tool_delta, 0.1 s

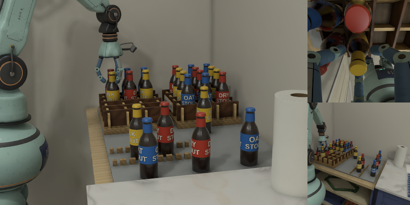R -173 335 1687, 0 100 0, -35 0 -94, 50, tips 0 -33 146, 29 16 146, -29 17 146. Base. Camera 511, -1 25 97, 100 3 0

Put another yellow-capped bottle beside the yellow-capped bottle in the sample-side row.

R500500492500500500499t500500500i501501500m500500500 B500500500
